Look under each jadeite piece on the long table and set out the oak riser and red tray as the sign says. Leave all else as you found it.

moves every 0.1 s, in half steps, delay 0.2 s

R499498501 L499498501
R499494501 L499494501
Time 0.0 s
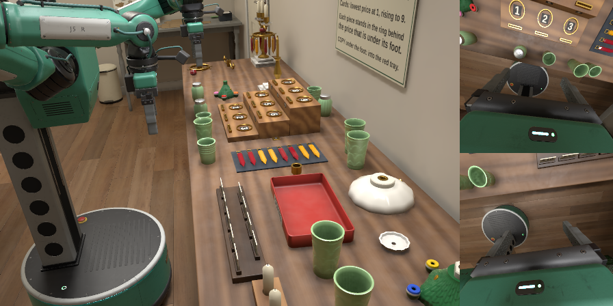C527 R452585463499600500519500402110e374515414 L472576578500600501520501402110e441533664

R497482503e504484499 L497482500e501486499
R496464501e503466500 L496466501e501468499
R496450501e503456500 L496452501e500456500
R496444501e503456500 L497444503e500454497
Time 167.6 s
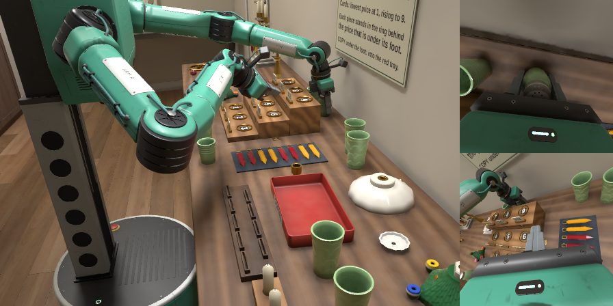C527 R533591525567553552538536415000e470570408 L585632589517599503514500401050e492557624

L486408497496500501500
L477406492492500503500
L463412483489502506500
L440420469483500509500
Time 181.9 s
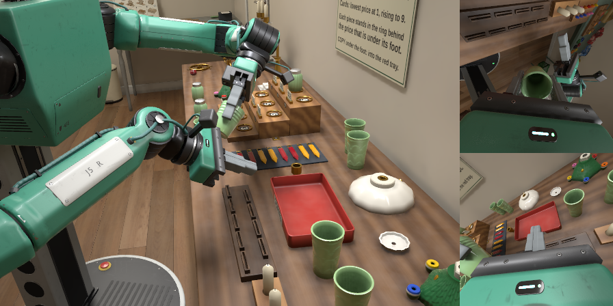C527 R507591407581553527507536407000e408569317 L496578436461568438503433426053e499558559

hold
hold
hold
hold
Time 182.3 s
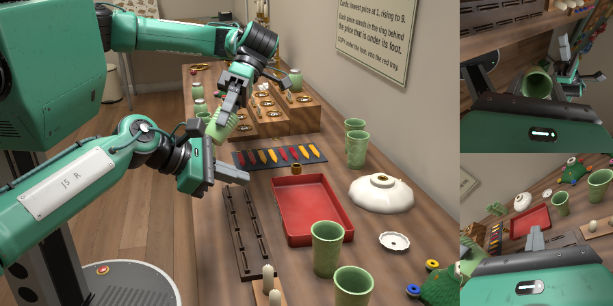C527 R506591404581553525506536407000e407569315 L495578433459567438502433426053e499559556

hold
hold
hold
L517508497508490497500
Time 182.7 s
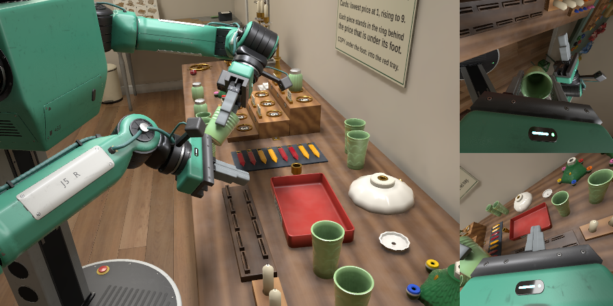C527 R506591403581553525506536407000e406569315 L495578433459567438502433426053e499559556

L537518491520480494500
L548524488527474493500
L548524488528472491500
L551524488527472490500
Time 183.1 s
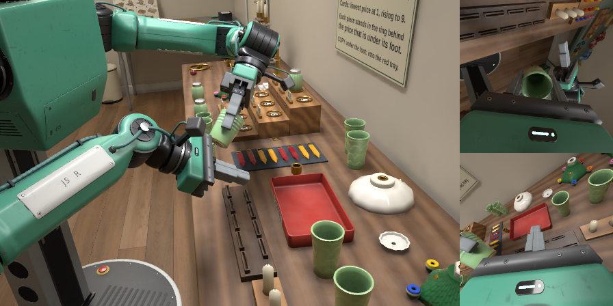C527 R506591404581553525506536407000e406569315 L499580432465572440506438422053e501556554

L549522490527474490500
L551524491528472491500
L549522493527472493500
L548522491525472491500
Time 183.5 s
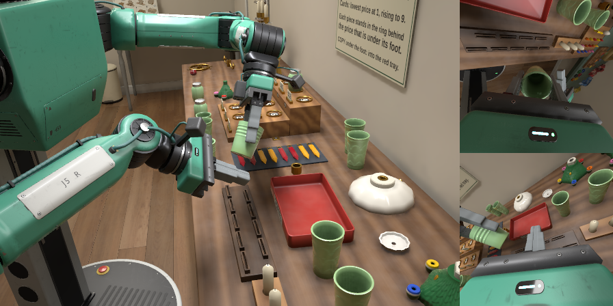C527 R506591403581553525506536407000e406569315 L510586429480585451519454413053e503548547

L548522491527474490500
L548522494527474490500
L548520494527472490500
L548522494525472491500
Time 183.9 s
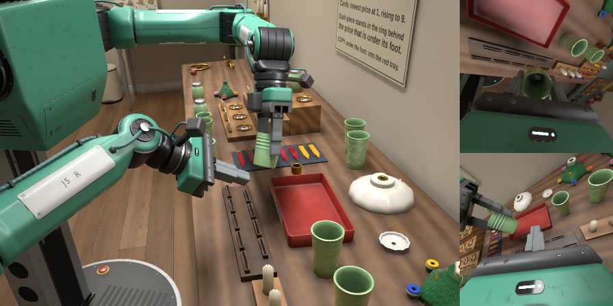C527 R506591403581553525506536407000e406569315 L521591427494594466535470411053e505542537

L547522493527474493500
L547524493528474491500
L547524493527474490500
L542534494525474491500
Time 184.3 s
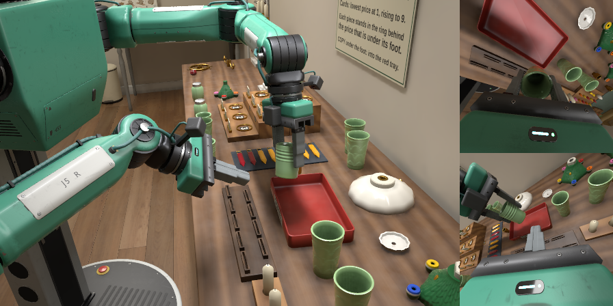C527 R506591403581553525506536407000e406569315 L531596426504599485551485415053e506538524

L540544497523476491500
L531556497518482493500
L521560498513488496500
L508560500506492497500
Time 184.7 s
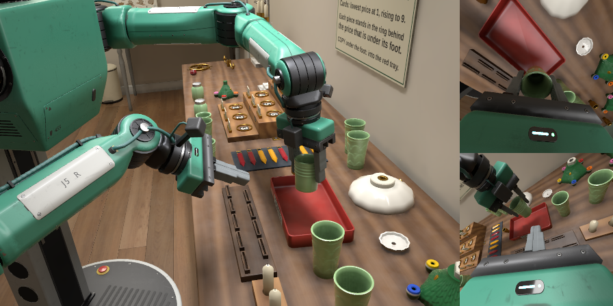C527 R506591403581553525506536407000e406569315 L541604424511599505565497424053e504538508

L501552501
L499530501
L497510503
hold
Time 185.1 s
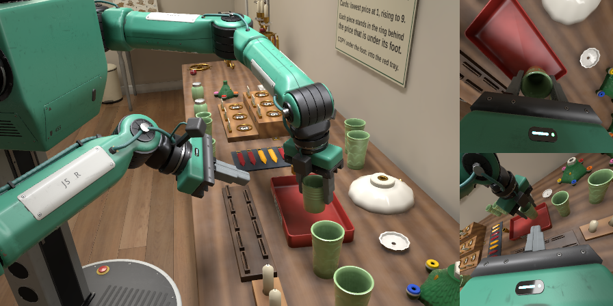C527 R506591403581553525506536407000e406569315 L544616423513598512570500429053e502544501

hold
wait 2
L499514504
L500532506
L499540507
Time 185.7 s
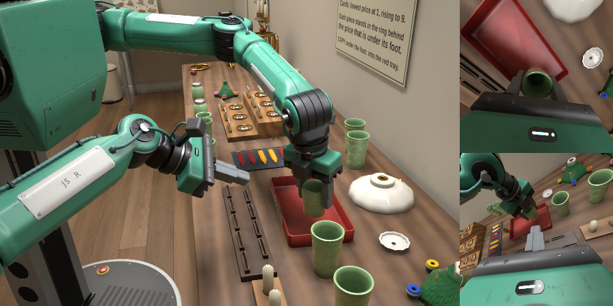C527 R506591403581553525506536407000e406569315 L544618424513598512570500429053e502545501

L500534506
L499520504
hold
hold
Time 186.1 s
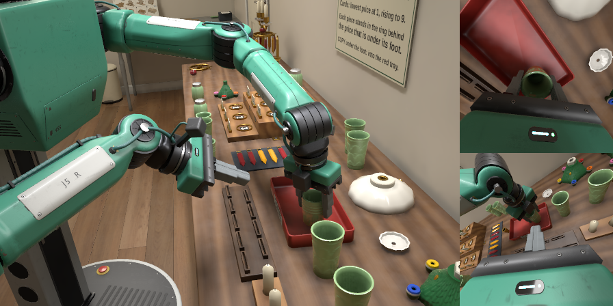C527 R506591403581553525506536407000e406569315 L544625424513598512570500429053e502549501

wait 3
L499500501
L497504503
L497508503
L499508501
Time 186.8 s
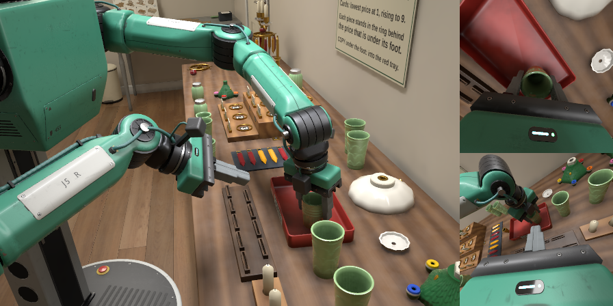C527 R506591403581553525506536407000e406569315 L544627424513598512570500429053e501550501

L499508501
L497496503
hold
hold
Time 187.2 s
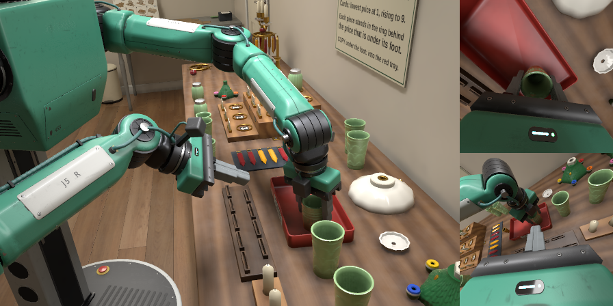C527 R506591403581553525506536407000e406569315 L544628424513598512570500429053e501551500

hold
hold
hold
L499498501500500500519
hold
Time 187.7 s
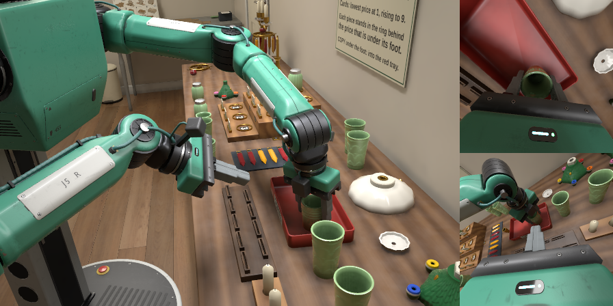C527 R506591403581553525506536407000e406569315 L544628424513598512570500429053e501550501

hold
hold
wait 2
L500468503
L499438504
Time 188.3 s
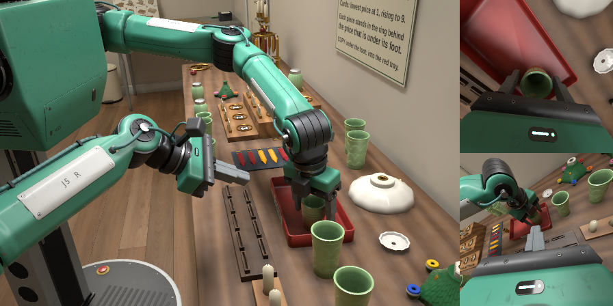C527 R506591403581553525506536407000e406569315 L544628424512598512570500429072e501550500

L496416510
L489418523500502500500
L478440554500506500500
L464468585500510500500
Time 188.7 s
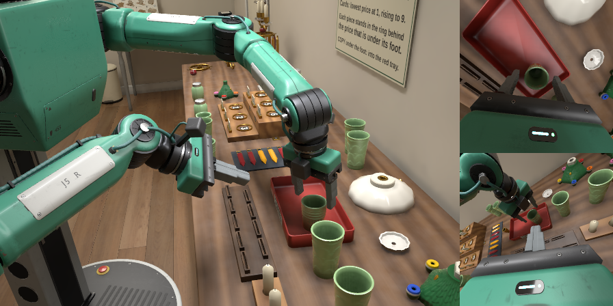C527 R506591403581553525506536407000e406569315 L543616425513598512570500428072e503545503

L455488605500510500500
R500498508 L453494608501510501497
R506498531500498500500 L453498608501512501497
R513498561500494500500 L453500608501512501500
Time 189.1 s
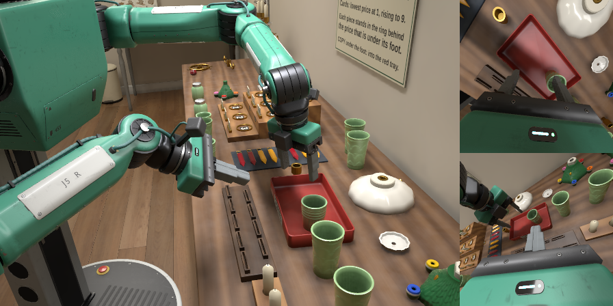C527 R506591404581553525506536407000e406569315 L536609443514598511565499424072e506538522

R519498592500492500500 L454502609500512500500
R523498610500492500500e597540562 L453502611500510500500
R525498617500492500500e601536572 L453500611501510501500
R525498617500490500500e595532577 L453498611501512501500
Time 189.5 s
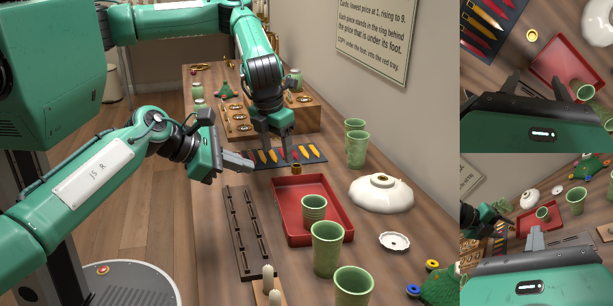C527 R509591417580553529510536407000e416574321 L526609464515598510558499419069e504536545

R523498616500490500500e588528582 L454500606501512501500
R522496614500490500500e583522584 L453500605501510501500
R522498614500490500500e578518589 L453500605501510501500
R523498613499490499500e571514590 L454500606500512500500
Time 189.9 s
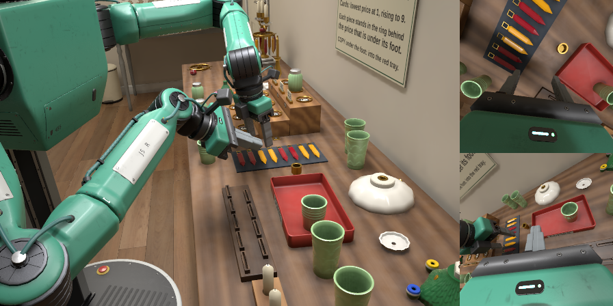C527 R515591442578553534516536408000e436581337 L517609486515598509552500414069e498535568

R523498613500490500500e566510590 L454498606500512500500
R523498616500490500500e560506593 L454498606500510500500
R523496613500490500500e554502593 L453498605501510501500
R523496613500490500500e550498594 L453498605501512501500
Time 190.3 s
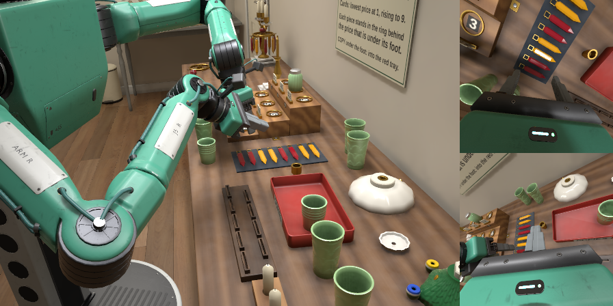C527 R520591466575553539522536409000e451585356 L507609509516598507544499410069e484534591

R522498609500490500500e543496593 L453498602501512501500
R522498609501490499500e537492593 L453498602501510499500
R523496610501490499500e533488595 L454498604501510499500
R523498610500490500500e529486599 L454498604503510500500
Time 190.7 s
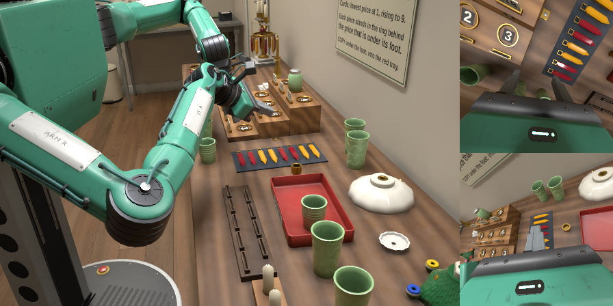C527 R525591490572553544529535411000e462584376 L497610531516599506536499407069e462535611

R522498612500490500500e525484600 L454498604501512501500
R522498606503492500500e519482597 L454498604500512500500
R519496589503492500500 L453498602500510500500
R513496566500494500500 L451496604503510500500
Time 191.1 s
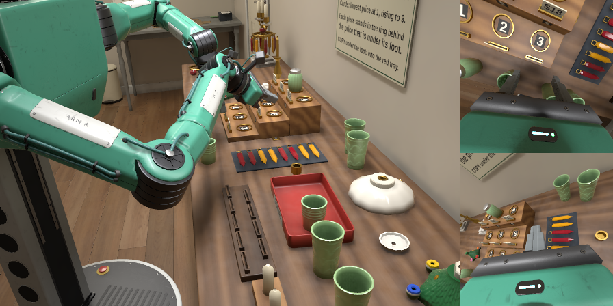C527 R530591514569553549535535413000e468581396 L488610553517599504529499404069e432538625

R507498535 L454496604503512500500e354512499
L454498604501512499500e360508488
L454498604501510499500e371506480
L454500601501510501500e388502477
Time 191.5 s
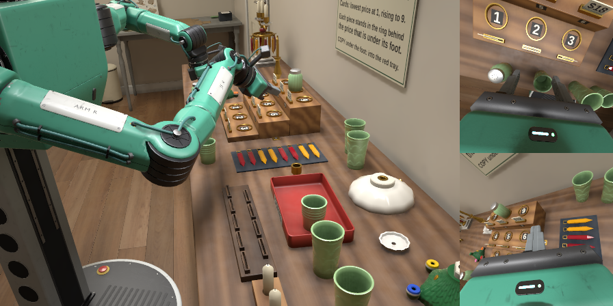C527 R533591526567554551537535414000e470579410 L478610575517598503521500402069e399540628

L464512577501508501500
L476524550501506501500
L489518523
L496504507
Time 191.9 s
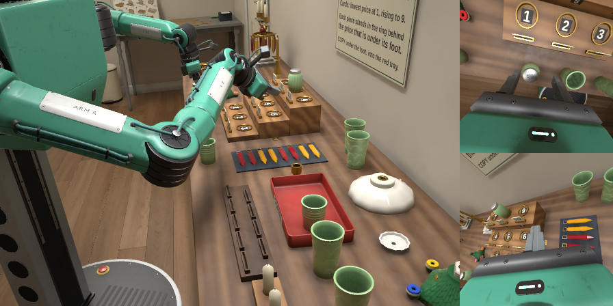C527 R533591526567553552538535414000e470579410 L469612593517599502515500401069e375541623

L499498499501500499500
hold
hold
hold
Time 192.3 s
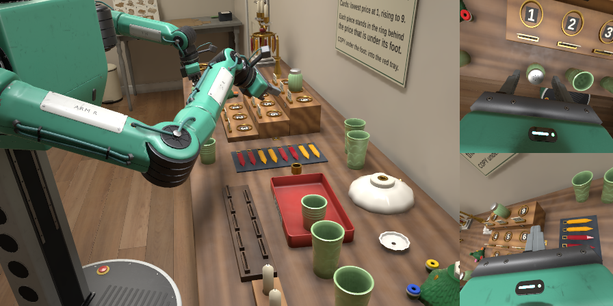C527 R533591526567553552538536414000e470579410 L469613595517598503514500401069e373540622

hold
R497496497 L497496497
R496496496 L499496496
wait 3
R499498499 L497522497
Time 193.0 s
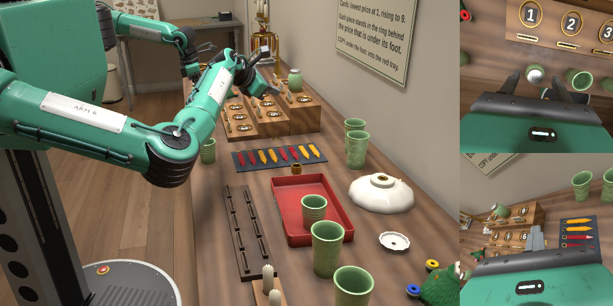C527 R533591525567553552538536414000e470579409 L469613594517598503514500401069e374540623

L497546497e513508504
L499560499
L500560500
L499558499
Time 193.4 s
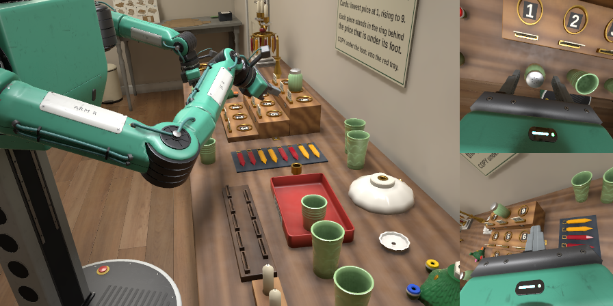C527 R533591525567553552538536414000e470579409 L469620594517598503514500401069e375541623

L497550500e523506506
L496528499
hold
R497498497
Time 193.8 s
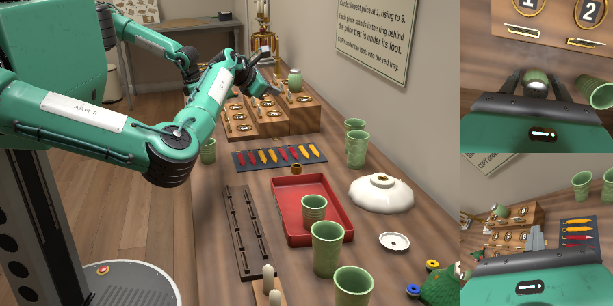C527 R533591526567553552538536414000e470579409 L469631594517598503514500401069e380541624

L499496499500500500470
hold
hold
L499498499
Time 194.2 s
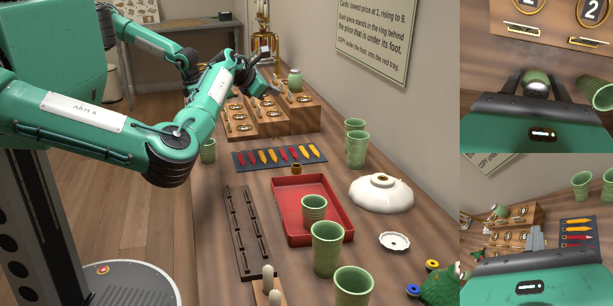C527 R533591525567553552538536414000e470579409 L469632594517598503514500401055e380541624

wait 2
L499472499
L499444499e480498494
L499424496e479498493
L501416493497500500500e484500493
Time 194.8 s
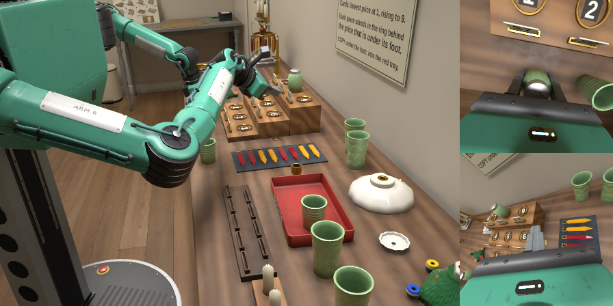C527 R533591525567553552538535414000e470579409 L469630594517598503514500401050e379541624

L510414487492500503500e499500499
L518418476489500506500e520506506
L532424462483500509500
L544428447476500510500
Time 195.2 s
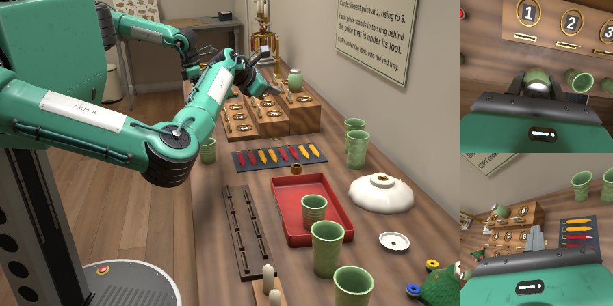C527 R533591525567553552538535414000e470579409 L470614593516599500514498401050e375541623

L551440440470500513500
L553454435468500516500
L555462433468500516500
L556464432466500514500e592498507
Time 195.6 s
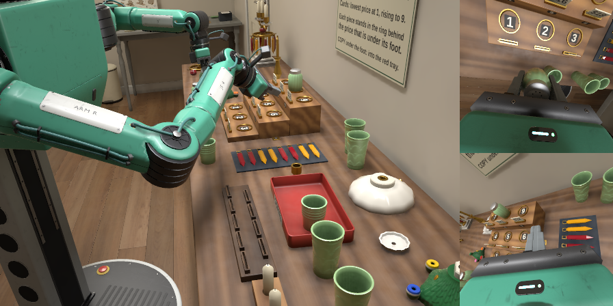C527 R533591525567553552538535414000e470579409 L479599584509598484515483403050e388541626

L556464432466500514500e591500502
L556464435466500514500
L556464435469500514500
L558462433469500514500
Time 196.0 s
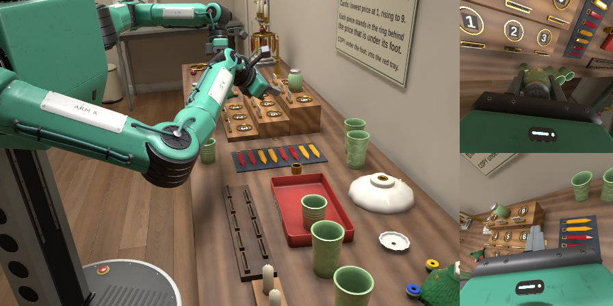C527 R533591525567553552538535414000e470579409 L491592570498592460518461409050e407541628

L556462432466500514500
L555462436466498514500
L546466445472498511500
L538472456477500509500
